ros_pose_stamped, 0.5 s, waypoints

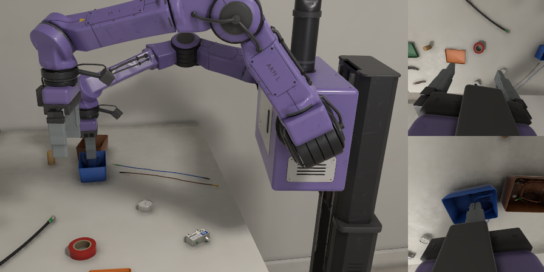R 620 -203 62, -1 0 -100, 18 -98 0, 1. L 566 218 282, 0 0 -100, 0 -100 0, 94. Base. Camera 309 1093 652, -2 -93 -38, -100 2 2
right_pose: {position: {x: 0.6199, y: -0.2031, z: 0.0621}, orientation: {x: -0.996, y: -0.089, z: 0.005, w: 0.001}}
right_gripper: {position: 0.0008}
left_pose: {position: {x: 0.5664, y: 0.2178, z: 0.2821}, orientation: {x: -1.000, y: 0.000, z: 0.000, w: 0.000}}
left_gripper: {position: 0.0940}
base: {forward: 0.0000, left: 0.0000, turn_left: 0.000}

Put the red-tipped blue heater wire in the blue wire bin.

right_pose: {position: {x: 0.6150, y: -0.1806, z: 0.0270}, orientation: {x: -0.996, y: -0.089, z: 0.002, w: 0.001}}
right_gripper: {position: 0.0000}
left_pose: {position: {x: 0.5661, y: 0.2183, z: 0.2823}, orientation: {x: -1.000, y: 0.000, z: 0.000, w: 0.000}}
